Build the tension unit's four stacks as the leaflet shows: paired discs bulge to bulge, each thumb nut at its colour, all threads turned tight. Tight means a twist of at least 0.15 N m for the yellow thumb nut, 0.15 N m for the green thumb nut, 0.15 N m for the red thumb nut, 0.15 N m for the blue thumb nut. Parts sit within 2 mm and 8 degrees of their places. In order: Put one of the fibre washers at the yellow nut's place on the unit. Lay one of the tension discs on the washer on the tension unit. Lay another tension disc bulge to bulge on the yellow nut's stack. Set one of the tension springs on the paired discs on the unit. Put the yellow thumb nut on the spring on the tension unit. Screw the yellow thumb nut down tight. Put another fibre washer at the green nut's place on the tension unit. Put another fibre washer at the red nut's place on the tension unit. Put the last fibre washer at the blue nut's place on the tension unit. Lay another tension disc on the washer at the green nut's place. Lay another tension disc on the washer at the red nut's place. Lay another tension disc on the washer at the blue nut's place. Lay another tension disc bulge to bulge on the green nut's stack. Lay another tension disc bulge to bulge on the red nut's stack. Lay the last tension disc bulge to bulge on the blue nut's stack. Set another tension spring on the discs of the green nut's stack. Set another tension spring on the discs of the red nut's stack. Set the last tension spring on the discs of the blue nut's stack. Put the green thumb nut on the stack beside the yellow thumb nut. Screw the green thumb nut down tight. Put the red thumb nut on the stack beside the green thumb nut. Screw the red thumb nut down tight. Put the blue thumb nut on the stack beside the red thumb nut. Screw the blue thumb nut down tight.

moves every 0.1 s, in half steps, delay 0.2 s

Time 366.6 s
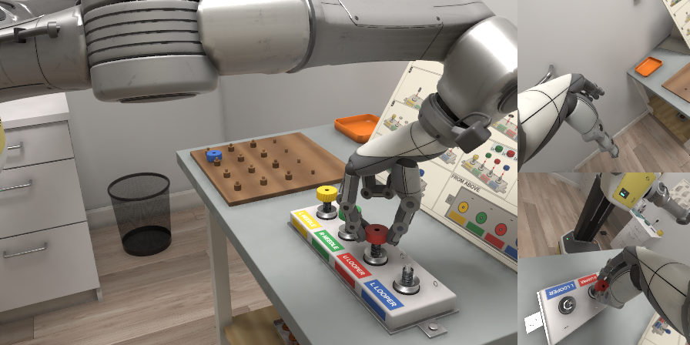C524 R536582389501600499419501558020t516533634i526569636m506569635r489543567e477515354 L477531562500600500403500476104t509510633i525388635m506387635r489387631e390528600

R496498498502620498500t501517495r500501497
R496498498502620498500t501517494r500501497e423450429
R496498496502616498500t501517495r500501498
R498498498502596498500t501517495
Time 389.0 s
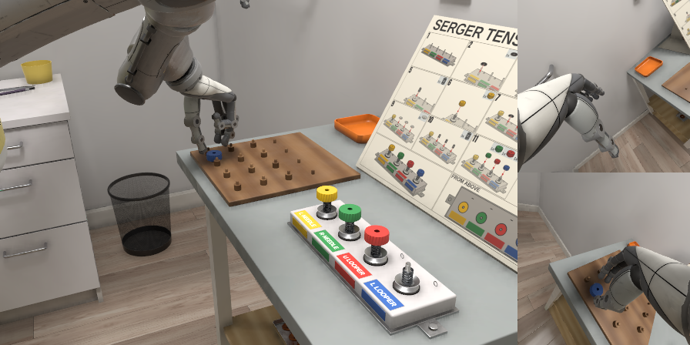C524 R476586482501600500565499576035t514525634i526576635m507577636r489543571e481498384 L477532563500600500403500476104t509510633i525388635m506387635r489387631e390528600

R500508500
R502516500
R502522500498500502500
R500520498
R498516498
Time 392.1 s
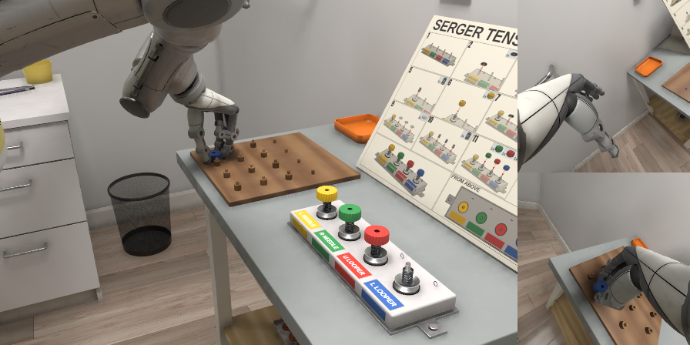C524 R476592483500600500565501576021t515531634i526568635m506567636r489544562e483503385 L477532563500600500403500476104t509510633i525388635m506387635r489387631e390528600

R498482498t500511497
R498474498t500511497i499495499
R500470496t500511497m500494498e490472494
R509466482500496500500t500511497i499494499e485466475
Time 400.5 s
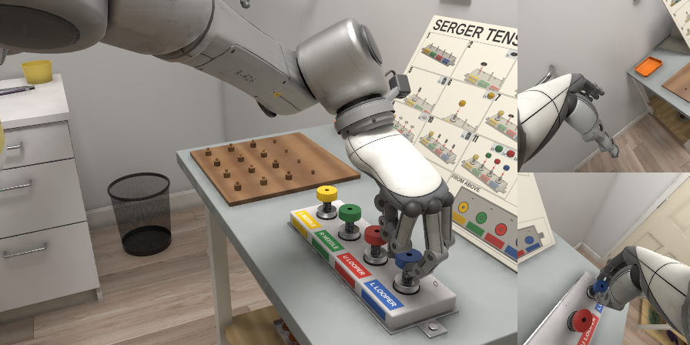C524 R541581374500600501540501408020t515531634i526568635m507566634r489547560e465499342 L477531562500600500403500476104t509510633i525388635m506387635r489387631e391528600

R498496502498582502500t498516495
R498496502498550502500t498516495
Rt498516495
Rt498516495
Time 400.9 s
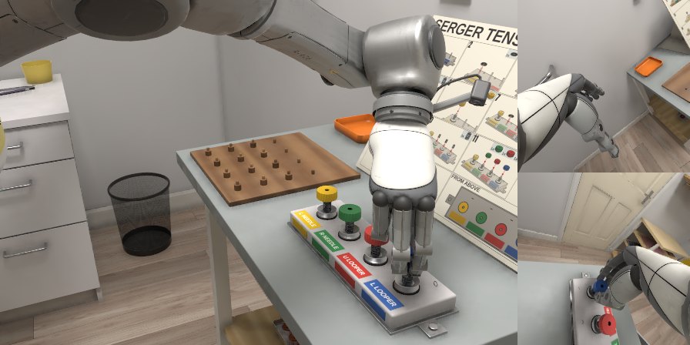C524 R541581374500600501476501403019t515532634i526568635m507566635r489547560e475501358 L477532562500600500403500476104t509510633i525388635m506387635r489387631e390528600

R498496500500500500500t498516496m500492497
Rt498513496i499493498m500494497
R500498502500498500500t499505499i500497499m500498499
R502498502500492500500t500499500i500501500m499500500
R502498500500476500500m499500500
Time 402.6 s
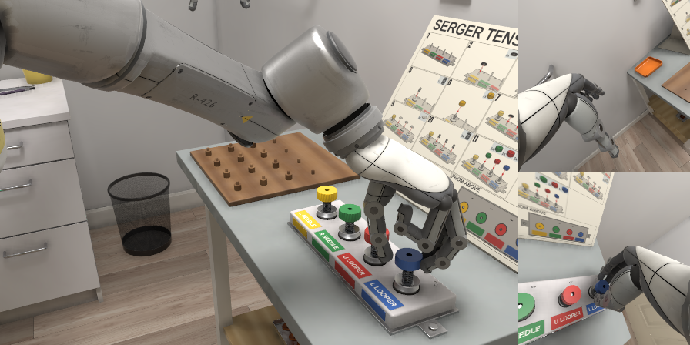C524 R541581375499600499595501468029t515527634i526573635m507573635r489546561e451500326 L477531562500600500403500476104t509510633i525388635m506387635r489387631e390528600

R502498496504418500500
R502496496504428500500
R500496498502428500500r500499503e518528503
R498496500500422500500i499500500r500499504e528554501
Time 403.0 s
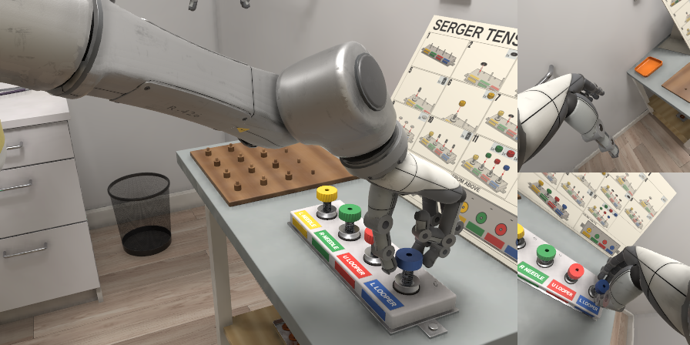C524 R541581374499600499590501543030t515527634i526574635m507574635r489545565e446500322 L477531562500600500403500476104t509510633i525388635m506387635r489387631e390528600

R498500500500418500500r500499504e536566504
R498498500500410500500r500500503
R498500500500398502500
R498498500500386502500
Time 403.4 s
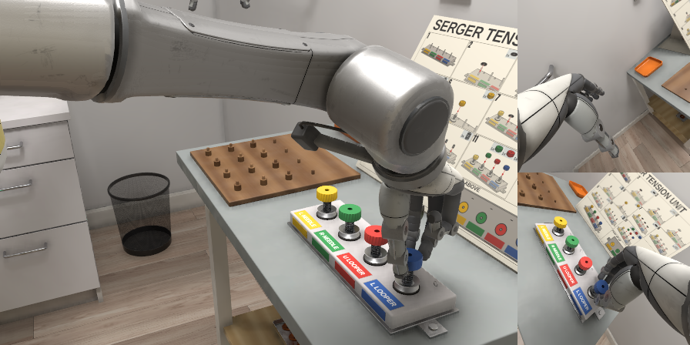C524 R541581374500600499556500583030t515527634i525574635m507574635r489543569e450508322 L477531562500600500403500476104t509510633i525388635m506387635r489387631e390528600

R498498502500380502500
R498500500500380502500e595542614
R496502500498382504500
R496498500496390502500e580522631
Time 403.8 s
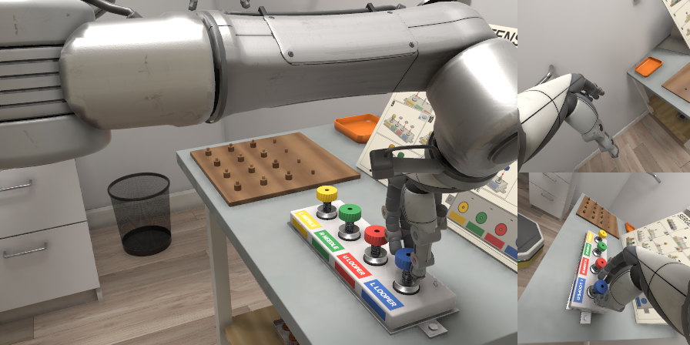C524 R542581374501600500483500599030t515527634i525574635m507574635r489544571e465518333 L478531562500600500403500476104t509510633i525388635m506387635r489387631e390528600

R496498500496408502500
R496496500496422502500e542498600
R494500500494424502500e535474603
R496496500494420500500e526460601
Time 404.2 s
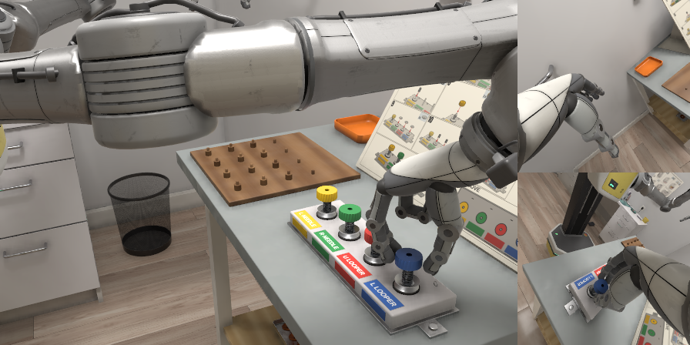C524 R542581374501600502420499560030t515527634i525574635m507574635r489544571e479523354 L478532562500600500403500476104t509510633i525388635m506387635r489387631e391528600

R498494498494414500500e515470577
R496492498496426500500
R496496496496454500500
R496498494496480500500
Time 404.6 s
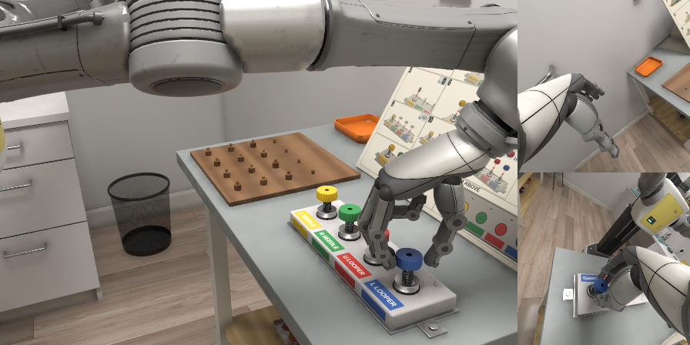C524 R542581375500600502400500509030t515527634i525574635m507574635r489544571e484516370 L477531562500600500403500476104t509510633i525388635m506387635r489387631e390528600

hold
hold
hold
hold
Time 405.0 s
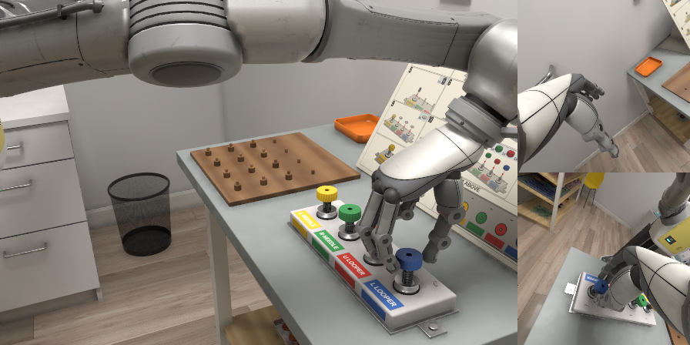C524 R542581374500600500401500487030t515527634i525574635m507574635r489544571e483514371 L477531562500600500403500476104t509510633i525388635m506387635r489387631e390528600

hold
hold
R496498496
hold
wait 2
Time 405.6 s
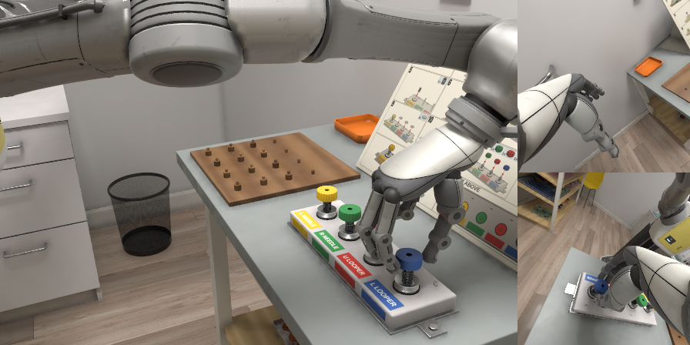C524 R542581374500600500401500487030t515527634i525574635m507574635r489544571e483514371 L477531562500600500403500476104t509510633i525388635m506387635r489387631e390528600

R496498500t500503500i500497500m500497500
R496498500500502500500t501504500i500496500m500496500
R496498500500504500500t501504500i500496500m500496500
R496500500500506500500t501504500i500496500m500496500
R496500498502514500500t500499500i500496500m500496500
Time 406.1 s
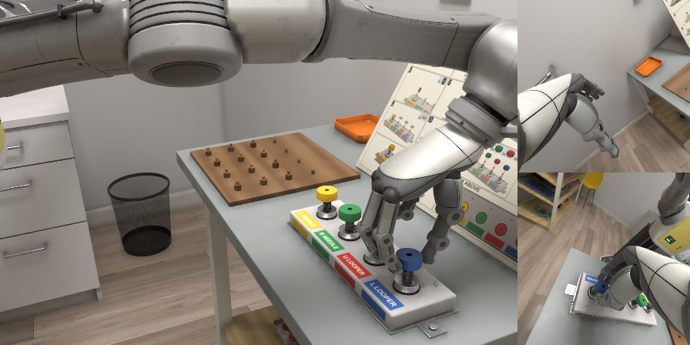C524 R542581374500600500401499488025t515530634i525571635m507571635r489544571e483514370 L477531562500600500403500476104t509510633i525388635m506387635r489387631e390528600

R496500498502530500500t500501500i500499500m499500500e505512516
R496500498500564500500t501507498i500498499m500498499r500500499
R498498498498596498500t502515496i499496498m500496498r500500497
R496500496500614500500t502519495i499493498m500493497
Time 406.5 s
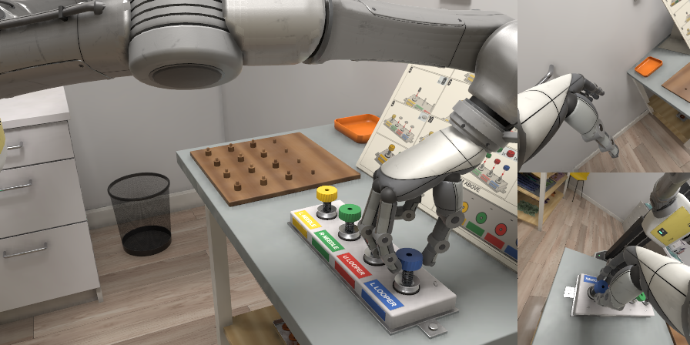C524 R541581374499600500400499504024t515529634i526569636m506570635r489544571e484515371 L477531562500600500403500476104t509510633i525388635m506387635r489387631e390528600

R494500496502618500500t501516495i499492498r500500497e461496398
R492498496502618500500t501516496r500500497e442500366
R494496496502618498500t501517495r500500497e426490363
R494496498502618498500t501517495r500500497
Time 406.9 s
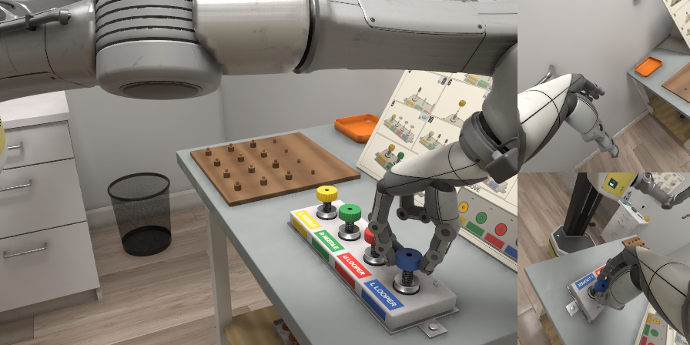C524 R542582374500600499425500566021t515532634i526569635m507569634r489544568e480515359 L477532562500600500403500476104t509510633i525388635m506387635r489387631e390528600

R494496498502620498500t501516495m500493498r500501497
R494496498502620498500t501516495r500501497e414454418
R494498498502616498500t501516496
R494498500502600498500t501516495r500501498e438448465
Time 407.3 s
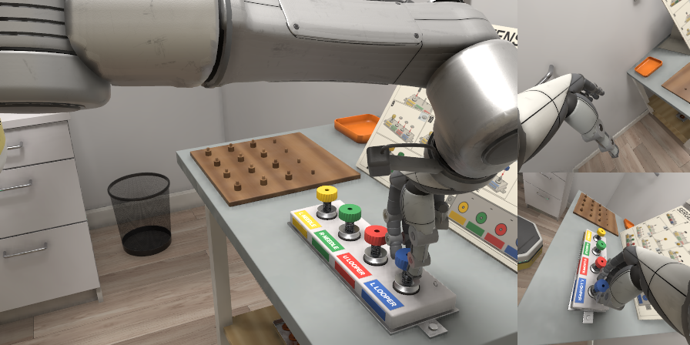C524 R541581374499600499509501600021t516532634i526569635m507569635r489544563e463510334 L477531562500600500403500476104t509510633i525388635m506387635r489387631e390528600

R494498500502582496500t501515495
R496498502500574496500t501515496i498492498r500501499
R496498502500568498500t501515496r500501499
R494496502500560498500t501515496i498491497e493462514
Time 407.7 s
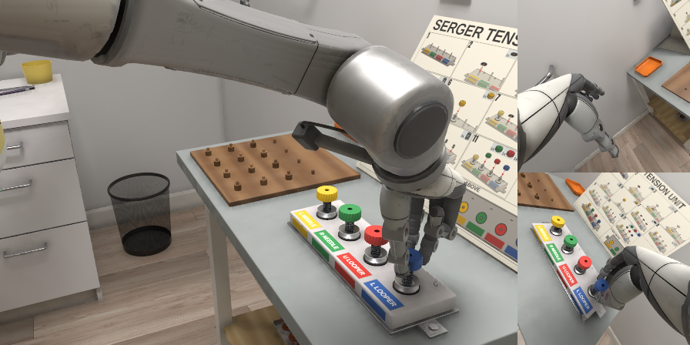C524 R541581374499600500569501572020t516533634i526569635m507570635r489546561e450499326 L477531562500600500403500476104t509510633i525388635m506387635r489387631e390528600

R494498502500556500500t501515495e494494498
R494498504500556498500t501515495e495522484
R494500502500572498500t501515496e503544480
R496498502500596498500t501515496e522550493
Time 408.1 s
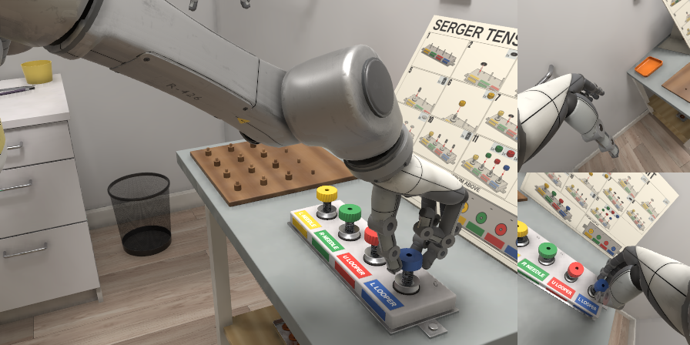C524 R541581374499600500591501541021t516533634i526569635m507570635r489546560e447492326 L478532562500600500403500476104t509510633i525388635m506387635r489387631e391528600

R498498502500612498500t501515496
R498498504498618498500t501515496
R500496504498618500500t501515496
R500498502498618500500t501516495
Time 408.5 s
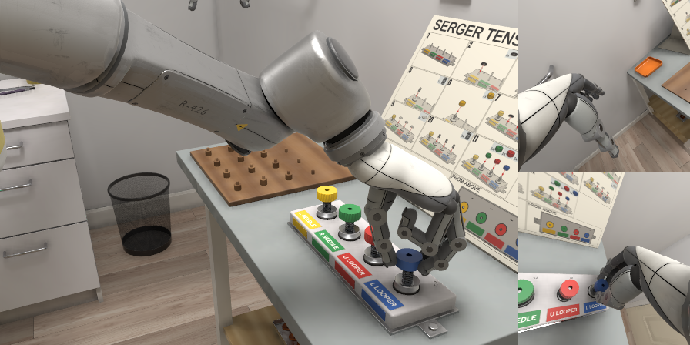C524 R541581374499600501595501470021t516532634i526569635m507569635r489546560e450500325 L477531562500600500403500476104t509510633i525388635m506387635r489387631e390528600

R498498502498618500500t501516495i499492498e576490599
R498498500496618500500t501517495
R500496500496618502500t501516495
R500498500498618502500t501517495e561510603
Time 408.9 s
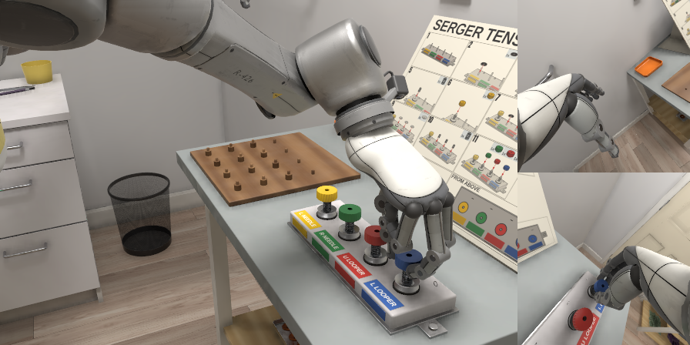C524 R541581374500600502542501409021t515532634i526569635m507569635r489546560e464499340 L477531562500600500403500476104t509510633i525388635m506387635r489387631e391528600

R498498500498594502500t501517495
R498496500498558502500t501517495
R498498500498528502500t501517495
Rt501514496i499494498m500494497
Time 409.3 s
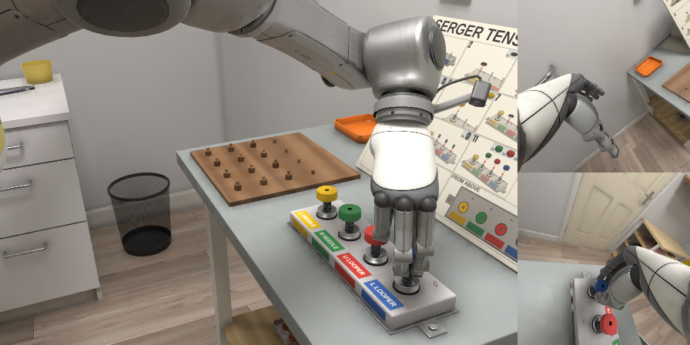C524 R541582374500600501472501404021t515532634i526568635m507569635r489546560e474499358 L478532562500600500403500476104t509510633i525388635m506387635r489387631e390528600

Rt500511497i499495499m500495498
Rt500511497
Rt501511497
Rt501511497
Rt501511497
Rt501511497
R500498498t501511497
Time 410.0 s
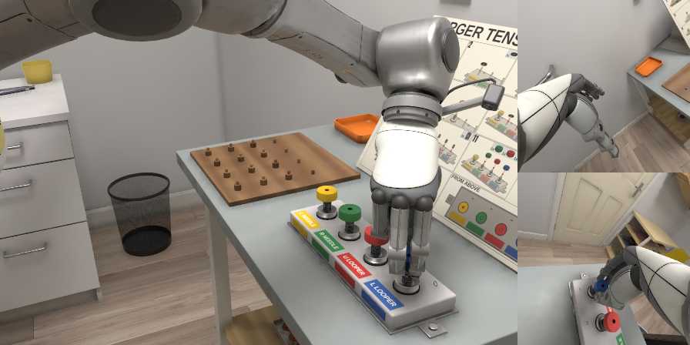C524 R541581375499600500465500406021t515532634i526569635m507569635r489546560e476501361 L477531562500600500403500476104t509510633i525388635m506387635r489387631e390528600

Rt501511497
Rt501511497
Rt501513497i498494498
Rt501510497i499495498m500496498
R498498500500496498500t500503500i500499500m500499500
R498498500500490498500t500499500i501500500m500501500
R498496498500474500500i500501500
R500498498500454500500t500499500m500501500
R498498500502422500500t500499500i500501500m500501500e472484455
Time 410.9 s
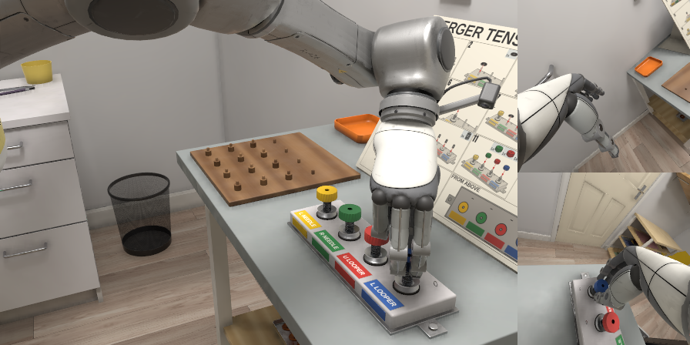C524 R541581375500600500469500405024t515531634i526570636m507571635r489546560e476500360 L477531562500600500403500476104t509510633i525388635m506387635r489387631e390528600

R496498498502398500500t500497500i500503500m500503500
R494498498502384500500t500498500m500503500
R496498498502382500500e440500409
R496500498502382498500i500501500r500498505
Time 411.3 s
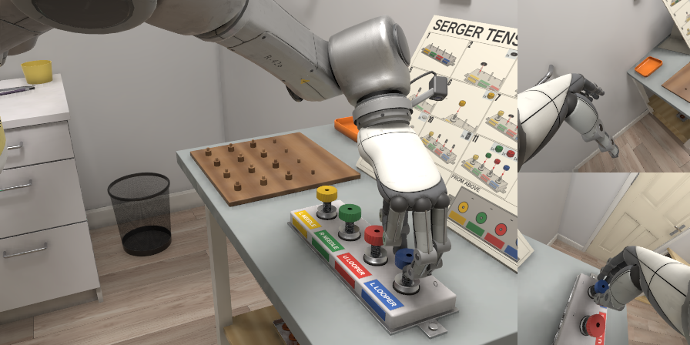C524 R542581375499600500517500401027t515529634i526572635m507572635r489546560e470497350 L477532562500600500403500476104t509510633i525388635m506387635r489387631e390528600

R496500498502384498500t500499500e432512415
R496502496502384500500r500499506
R498498498502386500500r500499506
R498498496504394498500r500499506e454510456
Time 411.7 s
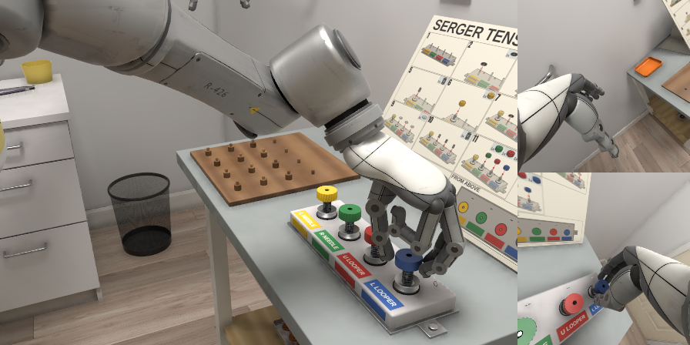C524 R541581375499600499589501455030t515528634i526574635m507575635r489545565e457498332 L477531562500600500403500476104t509510633i525388635m506387635r489387631e390528600

R498498496504404498500
R500498496504414500500
R502496496502424500500
R502496496502430500500e512512503
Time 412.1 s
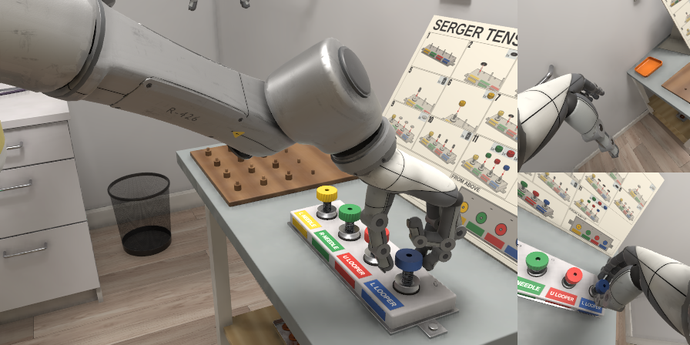C524 R540582375499600499596501527031t515527634i526574635m507575635r489544571e447500322 L477531562500600500403500476104t509510633i525388635m506387635r489387631e390528600

R500496498500430500500e518538497
R498498498500422500500e530560499
R498498498500414500500
R498500500502404502500
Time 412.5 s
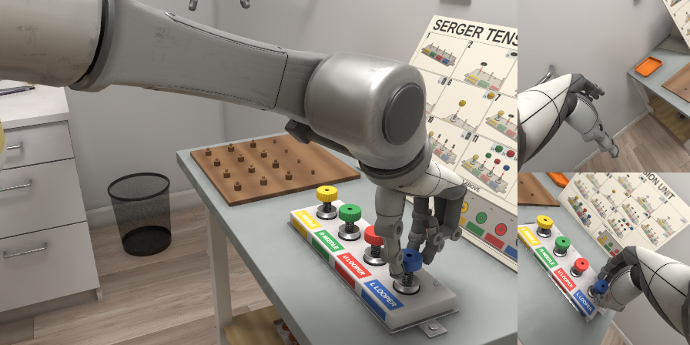C524 R541581374500600499571501570031t515527634i526574635m507575635r489544571e447502322 L477531562500600500403500476104t509510633i525388635m506387635r489387631e391528600

R498498502502392502500
R498498502500384502500
R498500502500380502500
R498500502498380502500
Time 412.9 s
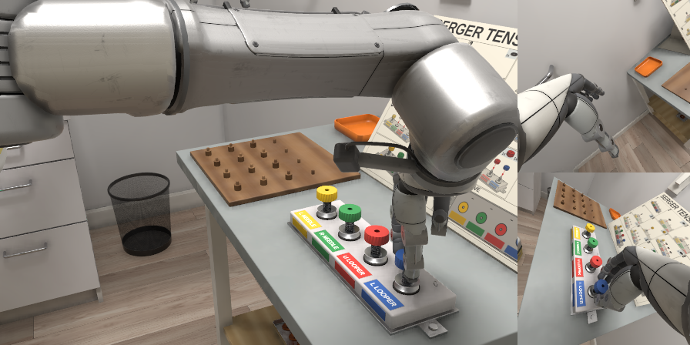C524 R541581374501600500509500600031t515527634i526574635m507575635r489544571e457513327 L477531562500600500403500476104t509510633i525388635m506387635r489387631e390528600

R498500500498382502500e590532632
R496500500496390502500
R496498500496406502500e555512614
R494500500494418502500e545490606
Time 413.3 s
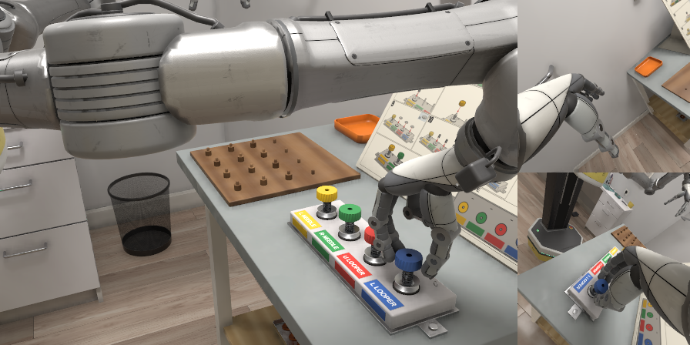C524 R542581374501600502433499574031t515527634i526574635m507575635r489544571e474522346 L478531562500600500403500476104t509510633i525388635m506387635r489387631e390528600

R496498500494418500500e535466607
R498494500494406500500e522464593
R498492498496408500500
R496494498496442500500
